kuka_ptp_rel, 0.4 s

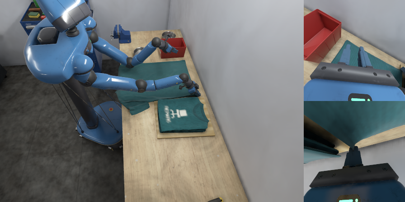R joints -1 62 41 -13 -62 19, 878 -241 919, 64 -18 -75, 28 96 0, 2. L joints -16 47 96 -26 -92 -156, 749 128 1079, 78 23 -58, 33 -94 7, 26. Torso joints 531. Base. Camera 350 -1011 1991, 11 57 -81, 99 -15 3

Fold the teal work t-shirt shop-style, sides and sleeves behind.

R: PTP_REL {A1 0.55, A2 -0.29, A3 0.47, A4 -0.49, A5 -0.32, A6 0.71}
R: GRIP(3.0)
L: PTP_REL {A1 -0.08, A2 0.07, A3 -0.06, A4 -0.08, A5 -0.02, A6 0.02}
SET_base({forward -3.4, left -11.1, turn_left 1.18})
